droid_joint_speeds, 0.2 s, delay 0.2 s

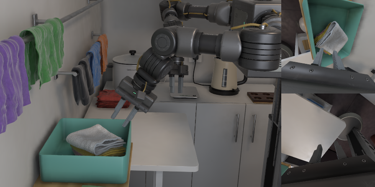R joints 92 38 -111 136 -56 -14 52, 360 -159 131, 0 31 -95, -77 -61 -19, 40. L joints 93 71 -92 102 -60 -7 14, 574 469 229, 50 -13 -86, 83 -22 51, 30. Torso joints 843. Base. Camera 497 1540 645, 2 -95 -30, -100 -2 1

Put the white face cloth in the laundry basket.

[0.00, 0.00, 0.00, 0.00, 0.00, 0.00, 0.01, 0.64, 0.01, 0.00, 0.01, 0.00, -0.02, 0.01, -0.04, 0.72, 0.000, 0.000, 0.000, 0.00]
